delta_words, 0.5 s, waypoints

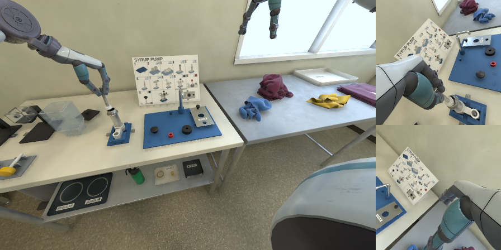R 279 66 631, 0 100 0, -54 0 84, 119, tips 21 -14 152, 30 130 154, 6 130 155. L -364 251 482, 0 100 -4, -54 -3 -84, 0, tips 21 -47 153, 33 -66 155, 9 -68 154. Base. Camera 478, 0 68 73, 100 0 0

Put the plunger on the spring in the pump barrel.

R right 1 down 1 away 1 tipaway 0t500500500 L right 5 down 9 away 14 tipnear 7 close 1t501494498i499503499m501502499 B500500500
